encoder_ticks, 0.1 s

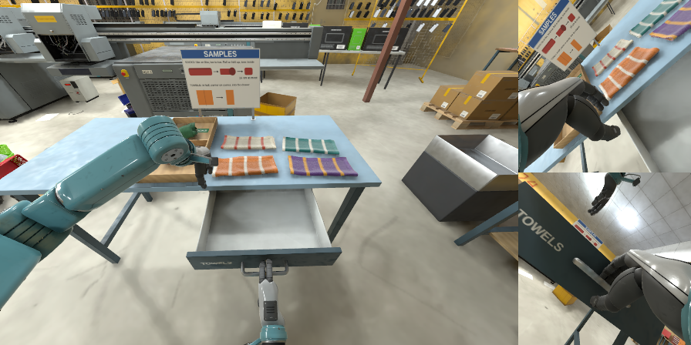R joints 16 15 -87 86 -86 -85 109, 361 -18 728, 82 1 -57, 57 0 82, 37, tips 15 21 124, 21 73 125, 4 73 125. L joints 70 36 -55 111 40 -95 57, 551 162 962, 0 0 -100, -100 -1 0, 46, tips 15 -16 125, 21 -77 125, 4 -77 125. Torso joints 267. Base. Head 0 42. Camera 168 0 1328, 74 0 -67, 0 -100 0
2227,2216,1062,3028,1068,1084,3284,37,15,21,124,21,73,125,4,73,125,2848,2458,1422,3314,2503,971,2694,46,15,-16,125,21,-77,125,4,-77,125,267,0,0,2048,2047,2527

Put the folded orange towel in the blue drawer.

2223,2191,1059,2940,1072,1090,3344,38,15,20,124,21,73,125,4,73,125,2810,2458,1403,3289,2476,1017,2692,46,15,-16,125,21,-77,125,4,-77,125,291,0,0,2048,2048,2526
